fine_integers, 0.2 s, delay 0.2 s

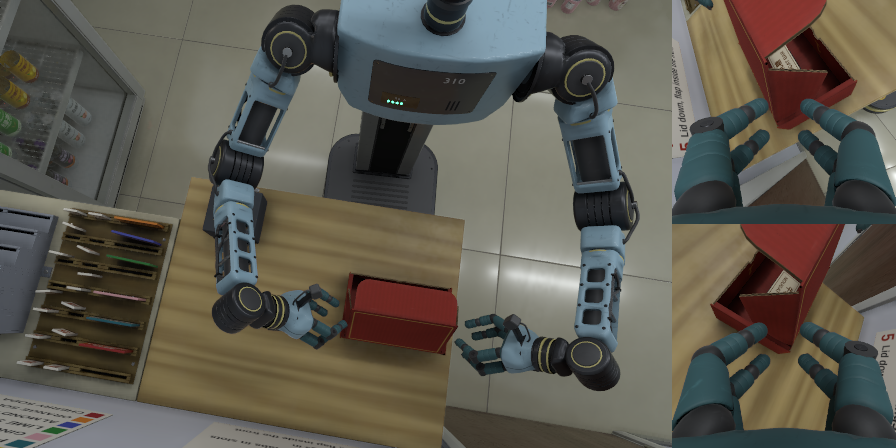R 524 -120 1005, -1 69 -72, 84 41 37, 30, tips 19 -23 131, 19 23 131, -19 23 131, -19 -23 131. L 533 157 1006, -6 -69 -72, -80 46 -37, 30, tips 18 23 131, 19 -23 131, -19 -23 131, -19 23 131. Base. Camera 531 -107 1919, -21 -3 -98, -12 99 0
52383,-12032,100492,-12357,-23097,-9152,3019,1856,-2326,13075,1857,2313,13118,-1857,2305,13092,-1857,-2289,13089,53343,15738,100557,11479,-23378,8950,2966,1827,2315,13124,1857,-2271,13083,-1857,-2325,13103,-1857,2332,13092,0,0,0

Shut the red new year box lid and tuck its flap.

51771,-9270,100108,-12256,-23429,-9419,3008,1856,-2327,13071,1857,2343,13133,-1857,2377,13075,-1857,-2211,13093,52551,12962,100229,11341,-23678,9244,2989,1827,2383,13131,1857,-2278,13078,-1857,-2286,13119,-1857,2311,13047,-12,8,-2
